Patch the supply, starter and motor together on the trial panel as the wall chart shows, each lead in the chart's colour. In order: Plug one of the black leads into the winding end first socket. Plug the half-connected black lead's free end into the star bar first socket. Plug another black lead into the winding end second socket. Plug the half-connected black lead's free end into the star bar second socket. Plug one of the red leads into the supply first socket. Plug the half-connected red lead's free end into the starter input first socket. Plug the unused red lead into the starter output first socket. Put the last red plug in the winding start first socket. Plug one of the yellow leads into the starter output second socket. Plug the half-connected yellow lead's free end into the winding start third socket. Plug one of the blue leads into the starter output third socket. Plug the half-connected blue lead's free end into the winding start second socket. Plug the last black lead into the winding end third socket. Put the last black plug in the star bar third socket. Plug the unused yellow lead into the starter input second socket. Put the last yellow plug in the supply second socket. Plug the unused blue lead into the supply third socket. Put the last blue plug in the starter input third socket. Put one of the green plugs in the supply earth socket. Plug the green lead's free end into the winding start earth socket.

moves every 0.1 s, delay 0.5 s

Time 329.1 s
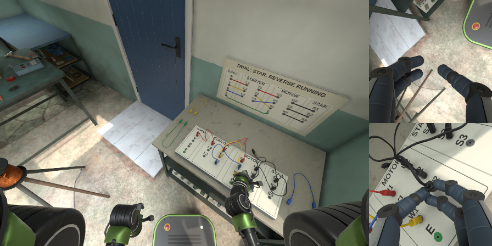C553 R585696306560575528507530405000t500490645i512512647m488497642e565641191 L446714272493590543516544411021t500520645i512481647m488481647e443634181 E500553

R506509496500499506500
R506511496500500506500
R503509498
R501508499
R500508500
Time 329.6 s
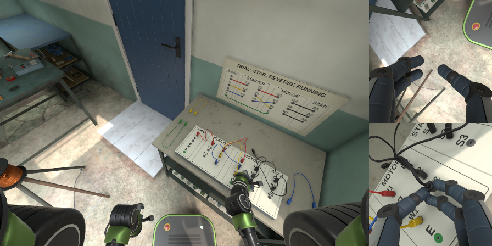C553 R585697306560575528507530405000t500490645i512512647m488497642e564641191 L446714272493590543516544411021t500520645i512481647m488481647e443634181 E500553

R501508500
R501508501
R501509501
R501510501t500512494m500498499
R501512501t500516492i500478489m500496497
